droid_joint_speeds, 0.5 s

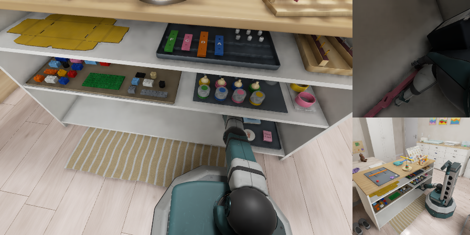R joints 9 112 17 -27 82, 883 -102 96, 85 46 -26, 47 -88 -2, 96, tips 15 -12 123, 21 106 124, 4 107 125. Torso joints 12. Base. Head 5 55. Camera 12 179 953, 57 5 -82, 9 -100 0

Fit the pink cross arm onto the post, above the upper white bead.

[0.00, 0.00, 0.00, 0.00, 0.00, 0.00, 0.000, 0.000, 0.000, 0.000, 0.000, 0.000, 0.000, 0.000, 0.000, 0.000, -0.054, 0.000, 0.013, 0.00, 0.00]
